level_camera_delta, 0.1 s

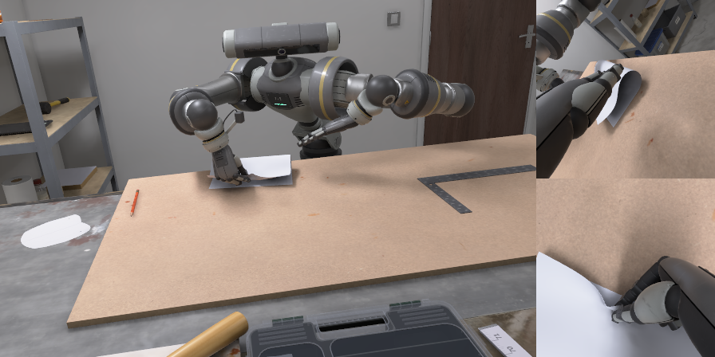R -85 412 1055, 45 67 59, -2 67 -74, 0, tips 11 34 106, 14 43 106, 5 38 53, -8 36 47, -18 35 43. L 141 371 1075, -14 99 -2, 92 12 -36, 24, tips 46 -88 62, 23 -121 81, 4 -129 86, -15 -122 82, -34 -105 70. Camera 444, -3 37 93, 100 7 0

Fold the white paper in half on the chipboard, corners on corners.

R500504503500501500500t502511497i502491497m500499502r500499502l501499502 L500500500500500500501t500500500i500500501m500500500r500500500l500500500
